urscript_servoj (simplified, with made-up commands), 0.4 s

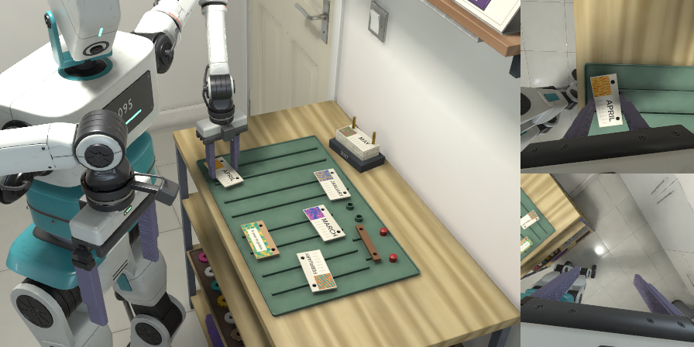R joints -12 127 32 104 -51 95 -150, 372 -347 405, 0 0 -100, 0 -100 0, 128. L joints 10 111 -72 142 -134 38 23, 144 400 27, 0 0 -100, 57 82 0, 57. Torso joints 393. Base. Camera 837 -897 1149, -32 72 -61, 91 41 0
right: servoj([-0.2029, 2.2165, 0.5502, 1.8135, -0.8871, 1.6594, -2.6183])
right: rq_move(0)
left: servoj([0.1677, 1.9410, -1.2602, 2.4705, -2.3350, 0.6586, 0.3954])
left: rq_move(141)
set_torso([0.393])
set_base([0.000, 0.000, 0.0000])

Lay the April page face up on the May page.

right: servoj([-0.2038, 2.2174, 0.5505, 1.8129, -0.8867, 1.6590, -2.6183])
left: servoj([0.1228, 2.0715, -1.0609, 2.4001, -1.9210, 0.6041, 0.0881])
left: rq_move(151)
set_base([0.000, 0.000, -0.0004])
